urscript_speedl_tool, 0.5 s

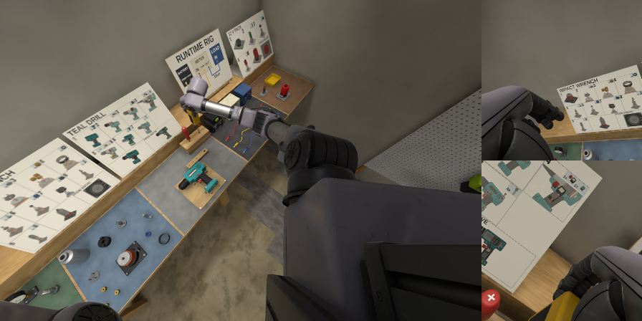R -268 647 628, 0 100 0, -77 0 64, 36, tips 15 22 124, 23 72 125, 5 72 125, -13 72 122, -32 66 109. L -451 225 42, 0 100 0, 99 0 -12, 96, tips 15 12 123, 26 -105 124, 5 -106 125, -16 -106 122, -40 -102 103. Base. Head -83 62. Camera 1723, 0 89 46, 100 0 0

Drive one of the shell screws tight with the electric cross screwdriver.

speedl(in_tool([0.104, -0.182, -0.048, 0.01, -0.02, 0.00]), a=5) # right
rq_move(199) # right
set_thumb([0.000, 0.000, 0.000]) # right
set_index([0.000, 0.000, 0.000]) # right
set_middle([0.000, 0.000, 0.000]) # right
set_ring([0.000, 0.000, 0.000]) # right
set_little([0.000, 0.000, 0.000]) # right
speedl(in_tool([0.000, 0.000, 0.000, 0.00, 0.00, 0.00]), a=5) # left
rq_move(0) # left
set_thumb([0.000, 0.000, 0.000]) # left
set_index([0.000, 0.000, 0.000]) # left
set_middle([0.000, 0.000, 0.000]) # left
set_ring([0.000, 0.000, 0.000]) # left
set_little([0.000, 0.000, 0.000]) # left
set_base([0.000, 0.000, 0.000])
set_head([0.00, 0.00])
